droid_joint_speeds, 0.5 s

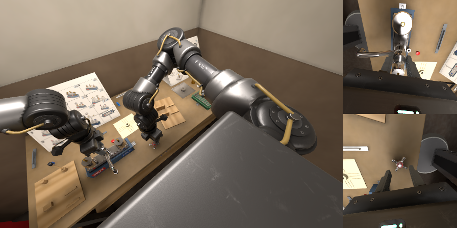R joints 95 17 -118 128 -66 -12 95, 374 -146 73, 1 0 -100, -98 -21 0, 48. L joints 100 9 -109 107 -70 4 87, 461 70 134, 0 0 -100, 98 -17 0, 33. Torso joints 755. Base. Camera 108 -48 643, 47 -40 -79, -65 -76 0

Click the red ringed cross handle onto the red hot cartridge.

[0.00, 0.00, 0.00, 0.00, 0.00, 0.00, 0.00, 0.56, 0.07, -0.02, -0.13, 0.02, 0.14, 0.04, -1.28, 0.79, 0.000, 0.000, 0.000, 0.000]
